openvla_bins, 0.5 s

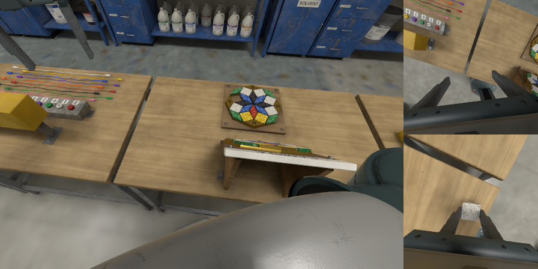R 714 223 650, 0 55 84, 13 83 -54, 53. L -360 -194 443, 0 55 84, 94 -29 19, 128. Base. Head -20 57. Camera 735, 0 -54 -84

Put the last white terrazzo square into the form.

63 68 162 129 127 124 86 128 128 128 128 128 128 255 128 128 128 128 128
